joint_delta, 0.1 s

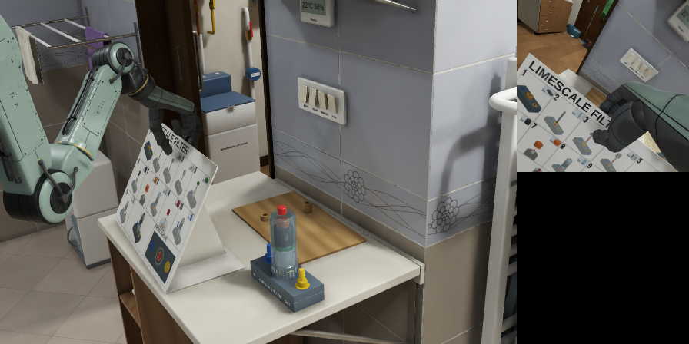R joints -39 4 124 -22 -97 29, 480 247 250, 0 0 -100, 100 2 0, 25, tips 19 35 148, 30 80 149, 8 78 150, -13 49 74. Torso joints 838. Base. Camera 6 -1056 753, 43 81 -39, 87 -49 -7

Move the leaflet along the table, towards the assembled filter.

R500500500500500500502t500499501i500499501m500500501r500499505 B500500500
